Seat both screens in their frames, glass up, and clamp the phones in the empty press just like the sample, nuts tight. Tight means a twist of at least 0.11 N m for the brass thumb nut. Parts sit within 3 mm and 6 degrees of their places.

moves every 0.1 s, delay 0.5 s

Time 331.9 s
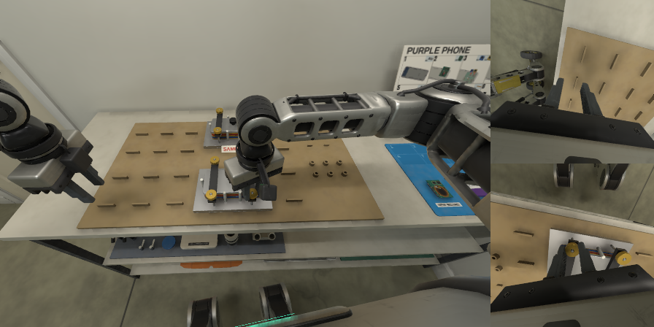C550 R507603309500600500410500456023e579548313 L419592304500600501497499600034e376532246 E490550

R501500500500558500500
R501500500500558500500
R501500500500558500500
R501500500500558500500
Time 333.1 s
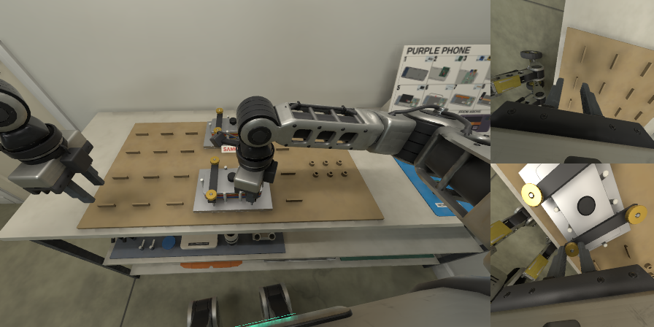C550 R507604309500600500540500592023e578558310 L419592304500600501497499600034e376532246 E490550

R501500500500558500500e500496501
R501501500500558500500
R501501500500554500500
R501500500500534500490
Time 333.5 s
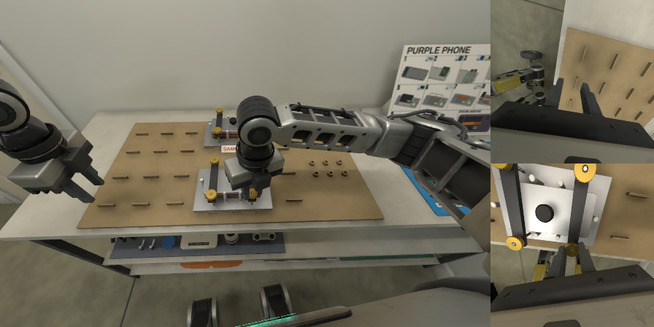C550 R507603309500600500592500539023e578560309 L419592304500600501497499600034e376532246 E490550

R500500499500512500490
R500500499500502499490
hold
R500500499499500500500
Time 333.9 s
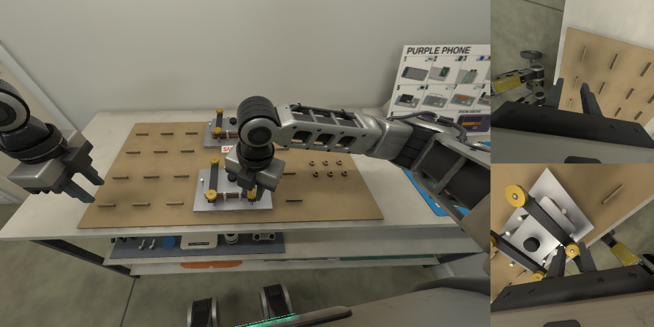C550 R507604309500600500584500446026e578561309 L419592304500600501497499600034e376532246 E490550

hold
hold
hold
R500500499500500500515
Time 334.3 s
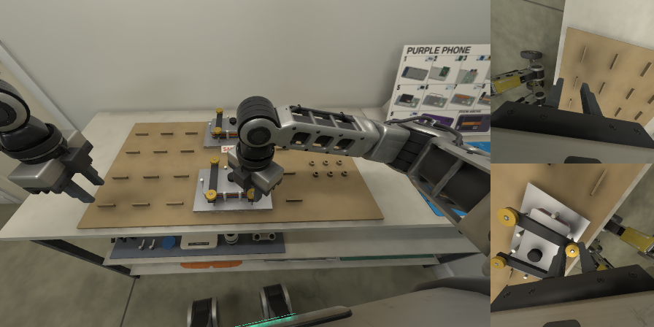C550 R507604309500600501571500430024e578562308 L419592304500600501497499600034e376532246 E490550

R500500499500500500509
hold
hold
R500499500500495500506
R500497500500488500500
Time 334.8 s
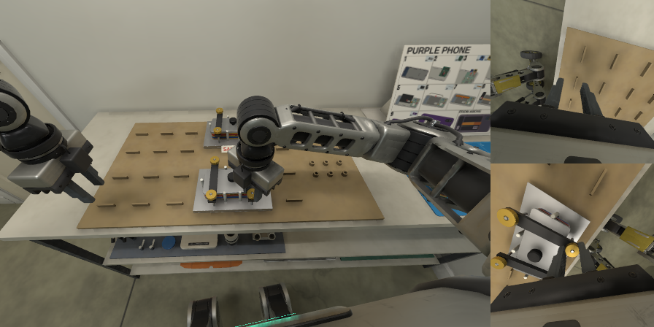C550 R507604309500600500571500430024e578563308 L419592304500600501497499600034e376532246 E490550

R500494501500477500500
R500490500500463500500
R499488500500453500500e499485506
R497489500500448500500e498483507
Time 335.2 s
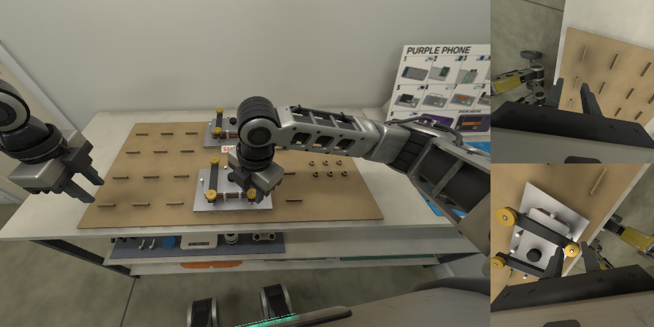C550 R507604309500600500572500430033e578563308 L419592304500600501497499600034e376532246 E490550

R494491500500446500500
R491494500500445500500
R488497500500445500500
R486500500500445500500
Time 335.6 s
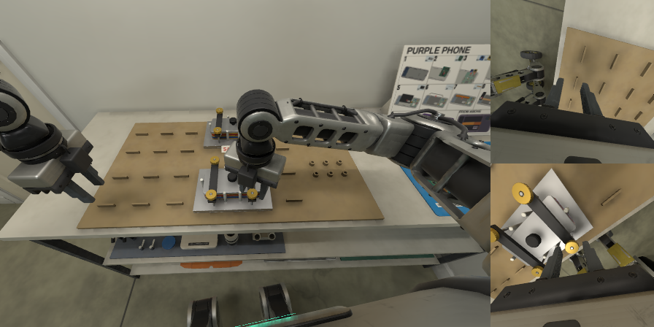C550 R507600309500600500595500468039e578560309 L419592304500600501497499600034e376532246 E490550

R485500499500445500500
R486500499500445500500
R486500500500445500500
R485500500500446500500
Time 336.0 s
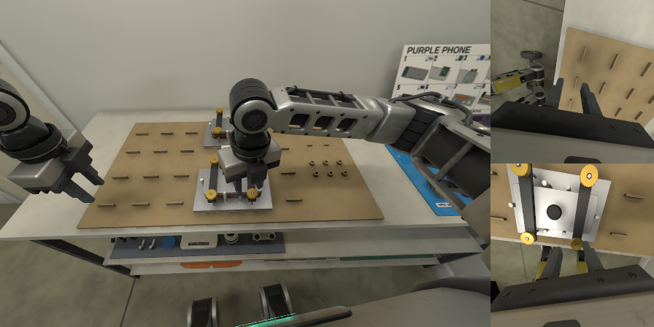C550 R504597309500600500588500548039e576554312 L419592304500600501497499600034e376532246 E490550

R485500500501446500500e486490504
R486500499500445500500
R486500499500445500500
R485500499500445501500
